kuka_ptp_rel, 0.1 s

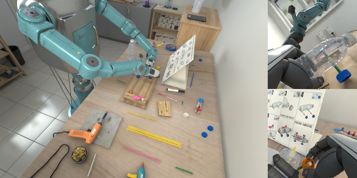R joints 68 8 -87 61 56 -28 67, 574 97 853, -14 60 -79, 99 15 -5, 22, tips 14 28 124, 24 65 125, 6 64 125. L joints 56 25 -78 35 -20 69 68, 517 127 806, 0 -63 -78, -19 76 -62, 15, tips 22 -31 122, 20 -64 124, 4 -58 122. Torso joints 326. Base. Camera 666 -668 1471, -19 67 -72, 94 34 7

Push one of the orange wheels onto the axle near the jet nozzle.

R: PTP_REL {A1 -0.05, A2 -0.45, A3 -0.02, A4 -0.64, A5 0.19, A6 0.15, A7 -0.28}
R: GRIP(6.8)
L: PTP_REL {A1 0.02, A2 -0.06, A3 0.01, A4 -0.16, A5 0.01, A6 0.10, A7 -0.03}
L: GRIP(0.0)
